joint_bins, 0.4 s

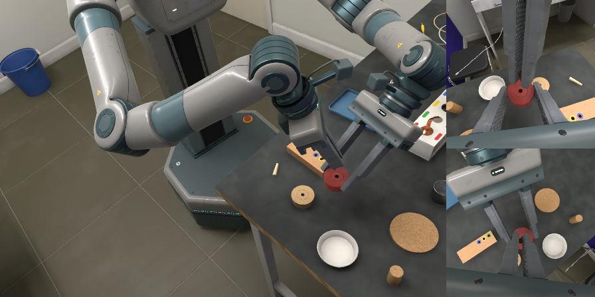R joints 71 20 -52 83 -113 95 -1, 740 -66 162, 21 30 -93, 79 -61 -2, 8. L joints 65 8 -44 56 -95 84 -61, 748 -64 110, -7 -72 -69, -100 10 0, 50. Torso joints 667. Camera 1055 -401 753, -62 24 -75, 55 82 -19

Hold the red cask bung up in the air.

127 127 127 125 127 125 126 1 128 128 128 128 128 128 128 80 128
